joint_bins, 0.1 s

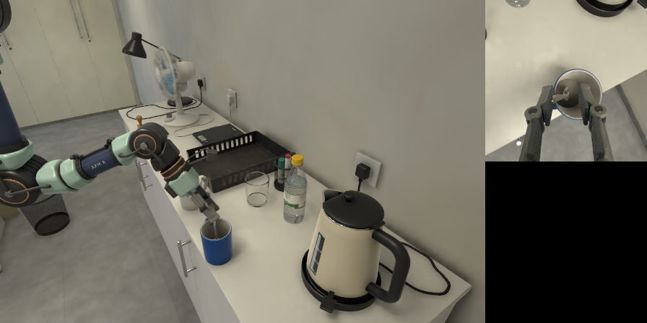R joints 22 -12 122 -10 -78 -2, 337 -183 131, 42 -36 -83, -40 -90 19, 32. Torso joints 326. Base. Camera 148 -705 596, 41 76 -51, 87 -50 -4

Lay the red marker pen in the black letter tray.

128 129 134 128 121 127 85 128 128 128 128
